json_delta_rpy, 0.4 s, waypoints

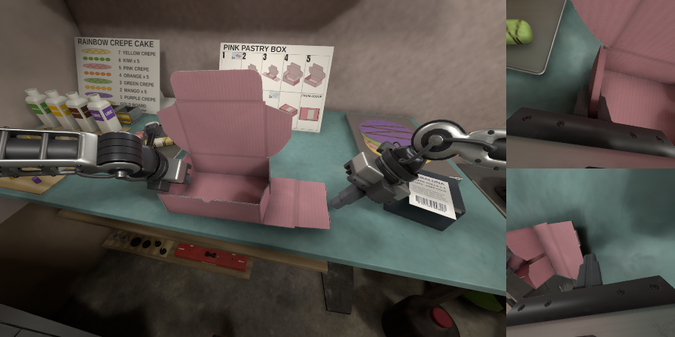R 431 -125 40, 0 50 -87, 0 -87 -50, 0. L 451 267 23, 56 -7 -83, -1 -100 7, 9. Base. Camera 122 15 389, 74 14 -66, 18 -98 0

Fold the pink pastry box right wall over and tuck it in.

{"right": {"position": {"x": 0.3, "y": 6.4, "z": -7.3}}, "left": {"position": {"x": 0.4, "y": 1.4, "z": -2.0}, "rotation": {"roll": -4.8, "pitch": 0.0, "yaw": 0.4}, "grip": 0.00}, "base": {"forward": 0.1, "left": 0.0, "turn_left": 0.0}}
